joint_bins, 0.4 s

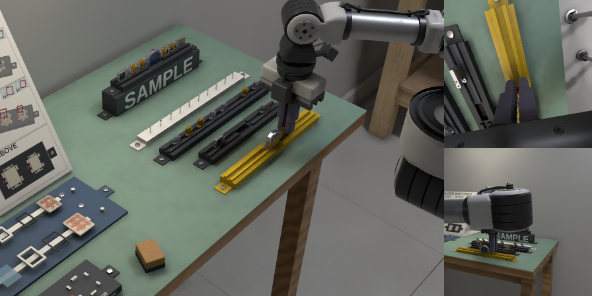R joints 102 94 -83 130 97 -94 -48, 535 -222 857, 0 -1 -100, -97 23 -1, 5. Torso joints 548. Camera 227 855 1688, 29 -72 -63, -90 -42 7

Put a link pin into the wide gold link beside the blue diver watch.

128 129 130 128 130 127 128 47 128
